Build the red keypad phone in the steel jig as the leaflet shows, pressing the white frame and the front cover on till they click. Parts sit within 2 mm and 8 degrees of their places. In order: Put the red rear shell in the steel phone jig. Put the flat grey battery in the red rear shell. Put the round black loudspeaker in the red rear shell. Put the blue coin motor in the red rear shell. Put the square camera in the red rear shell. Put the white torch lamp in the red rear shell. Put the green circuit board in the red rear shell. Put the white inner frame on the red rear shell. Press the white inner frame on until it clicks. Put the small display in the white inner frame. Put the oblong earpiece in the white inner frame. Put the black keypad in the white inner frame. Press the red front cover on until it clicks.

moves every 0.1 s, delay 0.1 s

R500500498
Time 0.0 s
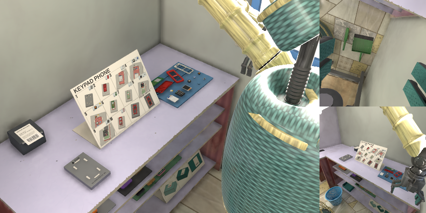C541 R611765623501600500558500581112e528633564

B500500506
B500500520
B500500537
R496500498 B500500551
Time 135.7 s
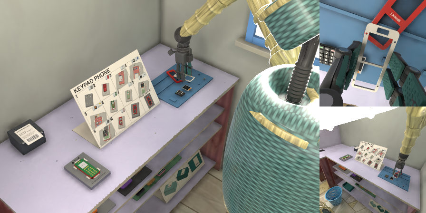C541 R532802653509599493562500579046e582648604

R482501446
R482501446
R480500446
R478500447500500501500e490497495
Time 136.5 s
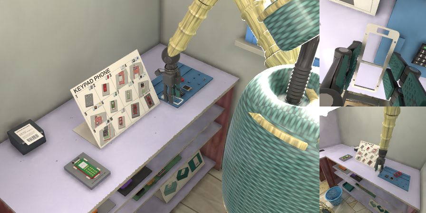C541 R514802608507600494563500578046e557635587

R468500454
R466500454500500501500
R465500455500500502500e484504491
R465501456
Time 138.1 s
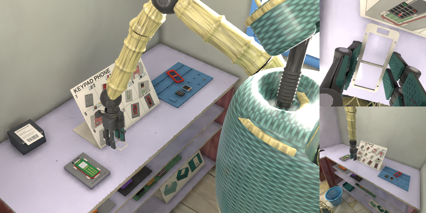C541 R449803535502600497564501577046e508636537

R468497459500500502500
R466498457
R466500461501500501500
R471502469e485520485
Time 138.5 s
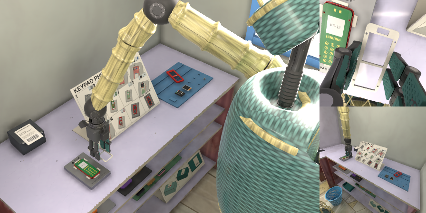C541 R435802518501600498564501577046e500640523

R477502477e489518492
R483502483
R488507487500500502500
R493513489e491523504
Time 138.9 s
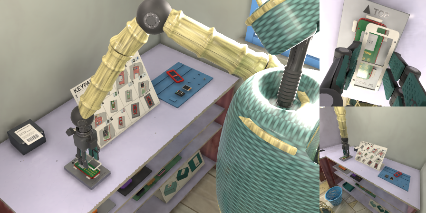C541 R427804510500600498564502577046e496644518

R497512493e494522511
R499508499e496518513
hold
hold
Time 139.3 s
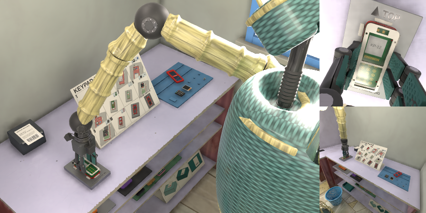C541 R426807509499600498564502577046e495648520

hold
R501500498
hold
hold
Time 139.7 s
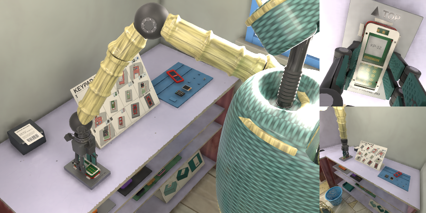C541 R426807509499600498564502577046e495648520

R502500500
hold
hold
R500503498
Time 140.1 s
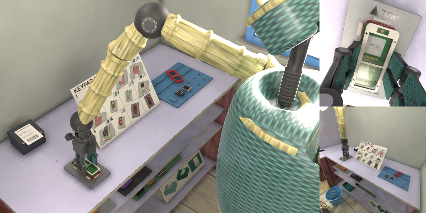C541 R426807509499600498564502577046e495648520

R499505496
hold
hold
hold
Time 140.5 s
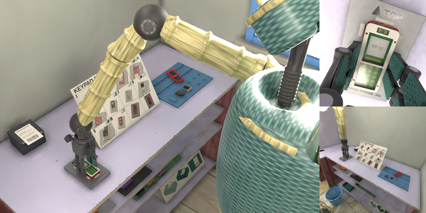C541 R426809508499600498564502577046e495649520

R501501499499501500500
R501503499
hold
hold
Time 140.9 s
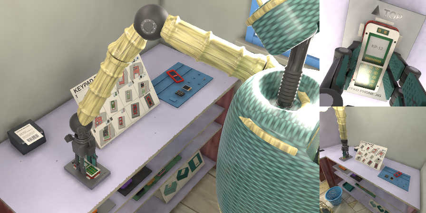C541 R426809508499600497565503576046e495649520

R500502499
R500501499
hold
R500501498
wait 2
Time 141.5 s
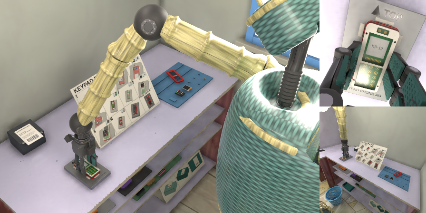C541 R425809508499600497565503576046e495649520

hold
R500502499
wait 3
R500501498
hold
hold
R500501499500500500500
hold
R500502499
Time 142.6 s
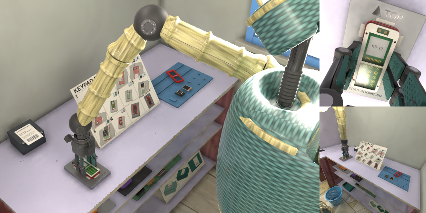C541 R425809508500600497565502576046e495649520

hold
hold
hold
R500501498
hold
hold
hold
hold
R500502498
hold
hold
hold
R500501498
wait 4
R500502498
hold
hold
hold
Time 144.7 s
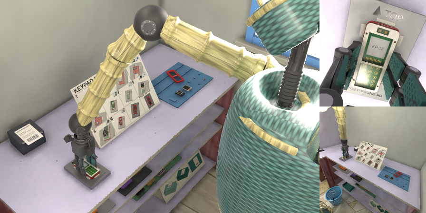C541 R425809508500600498565502576046e494649520

R501501499
hold
R501501500
R502501500
hold
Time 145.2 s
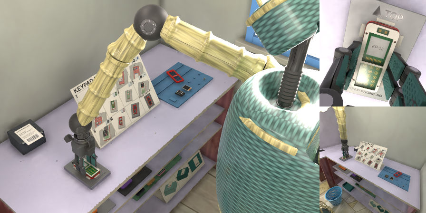C541 R425809508499600497564503576046e495649520

R501502499
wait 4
R501501500
hold
hold
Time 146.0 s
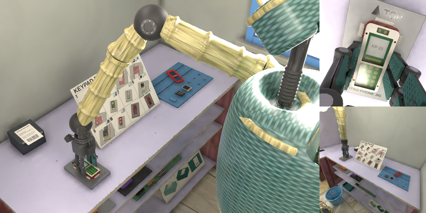C541 R426809508499600497564503576046e495649520

hold
hold
R501502499
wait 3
R501501499
R500501498
hold
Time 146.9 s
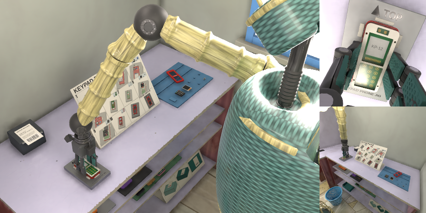C541 R426809508499600497564503576046e495649520

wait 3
R500502498
hold
hold
R501501499
R501500499
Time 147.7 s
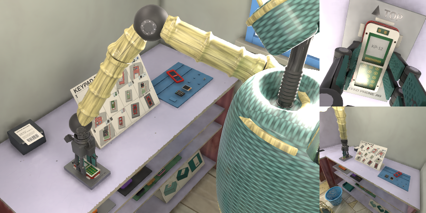C541 R425809508500600497564502576046e495649520

hold
R501500499500500500510
R501500499500500500506
hold
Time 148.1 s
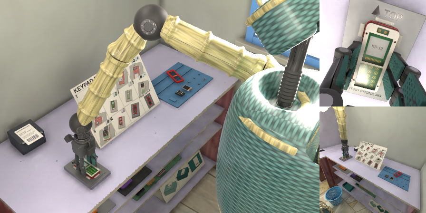C541 R426809508500600497564502576052e495649520

hold
hold
hold
R500496499
R500493499501500500492
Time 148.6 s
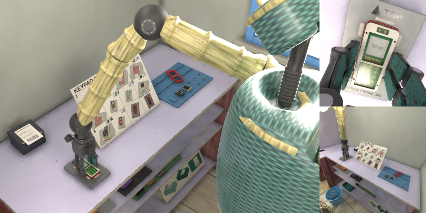C541 R426809508500600497564503576052e495649520

R500494499502500500500e499505503
R500498498503500499500e497509502
R500500499
hold
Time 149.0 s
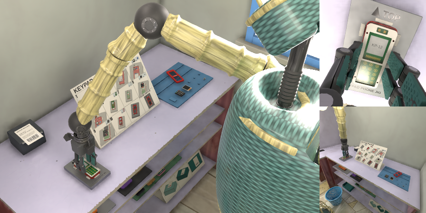C541 R425806508500600500564500576044e495648519

hold
R501500499501500500492
R501500499
R501501499500500500500e499512513
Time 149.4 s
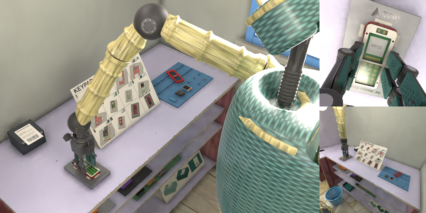C541 R425806508501600501565499576036e495648518

R501502499e500514518
R501502500e499514515
R500501499
hold
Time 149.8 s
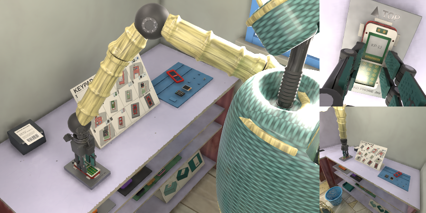C541 R425807509501600500565499576036e495649522

hold
hold
hold
R501503499
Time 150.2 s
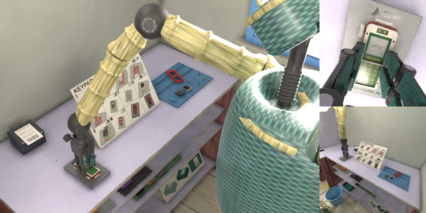C541 R425807508501600500565499576036e495649522

R500506499
R500508499
R501510499
R501512499
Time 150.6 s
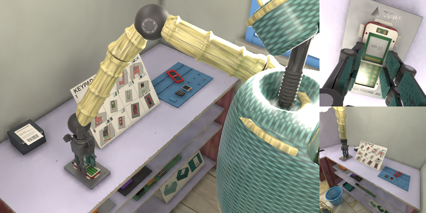C541 R425808508500600500565499576036e495650522

R501513499
R500514499
R501515499
hold
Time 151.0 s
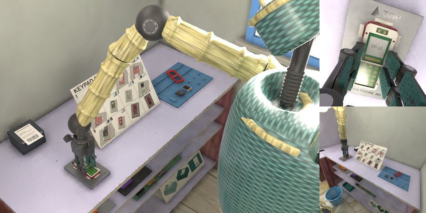C541 R425808508501600500565499576037e495651522

R501516499
hold
hold
R501509499
R501503499
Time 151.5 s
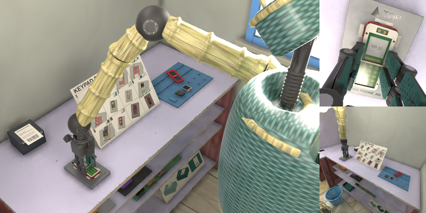C541 R425808508501600500565499576037e495651522

R501497499
R502491500500500500508
R506489503
R511490509
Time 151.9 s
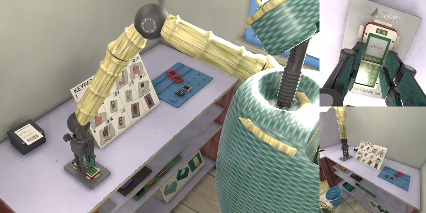C541 R425806509501600500565499576043e496647522

R516495516
R520500523
R523502528
R526501533e511500529
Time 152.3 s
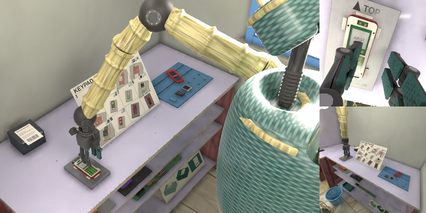C541 R433804517501600500565500576044e500643529

R530501537e514499533
R533501540e516499535
R535501542e517500535
R535500542501500500500e519501536
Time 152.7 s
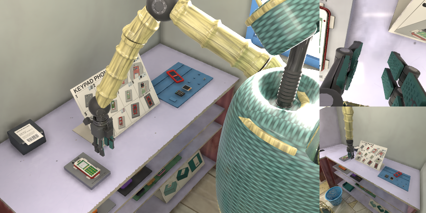C541 R446804534501600500565500576044e508639541

R535500541
R535501541
R534501542
R534501542
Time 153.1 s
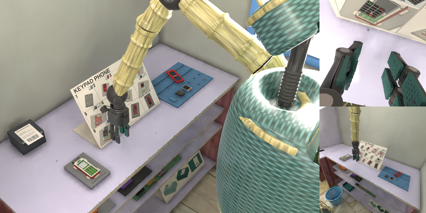C541 R461804552500600500565500576044e518636554

R534501542500499500500
R534501542e528507538
R535500541e529507537
R535500542e529508535
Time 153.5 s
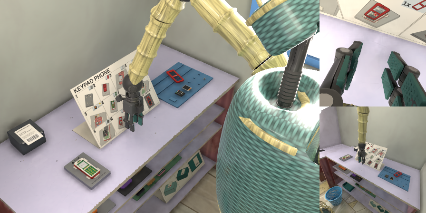C541 R476804571500600500564500577044e531635568

R535500542e530509534
R535501541e531510533
R535501541e533511532
R534501541e534512531
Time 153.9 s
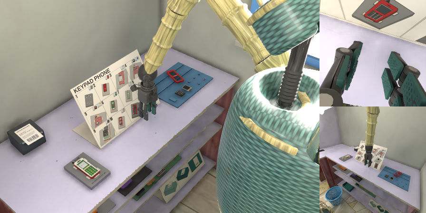C541 R491804590500600499564500577044e545636581

R534500542e535512530
R533500541e537512529
R532500541e539514528
R531501540e541515527
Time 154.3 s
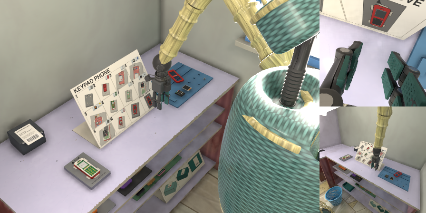C541 R507804609500600499564501577044e561638591

R529500539e543515526
R528501538e547516526
R529500537501499498500e551519526
R530498535e554522526
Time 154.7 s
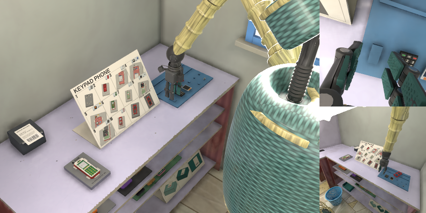C541 R522805628500600499564501577044e576641598

R529497532
R525499530
R520502525
R516505519
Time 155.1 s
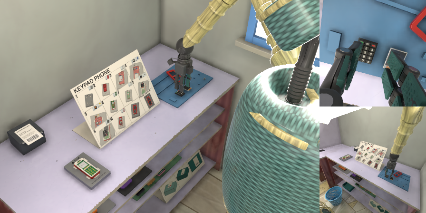C541 R533804642501600500563500578044e589644603

R511509513
R507513508
R502513503
R499509499
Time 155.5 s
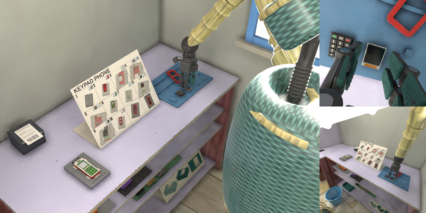C541 R538808648501600499563500577044e591648605

R498504497
hold
hold
hold
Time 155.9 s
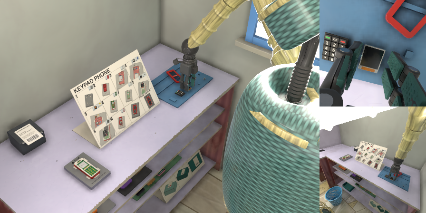C541 R538810648501600500563500577044e590649606

hold
hold
R498501498
R497501498
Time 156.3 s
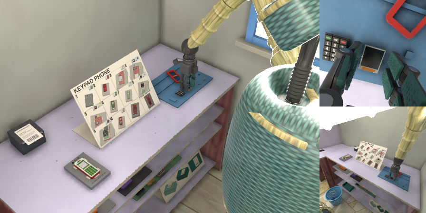C541 R538810648501600500563500577044e590649606

Re518518510
hold
hold
hold
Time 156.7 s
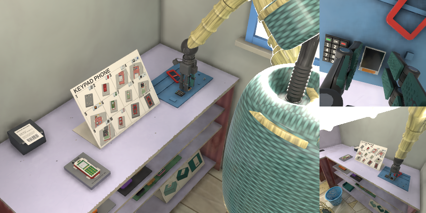C541 R538810648501600500563500577044e591650606

R499502498
R499504497
R500504497500501500500
R500503498
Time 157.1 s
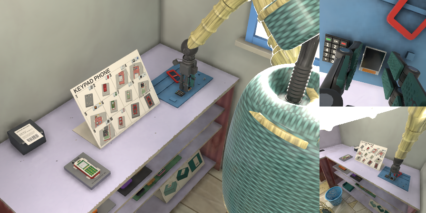C541 R538811647501600500563500577044e590650606

hold
hold
R499500498500500500487
hold
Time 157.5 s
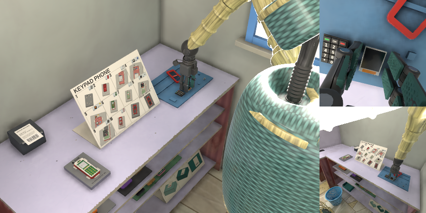C541 R538811648501600499564500577044e590651606

hold
hold
hold
R498501498501500500496
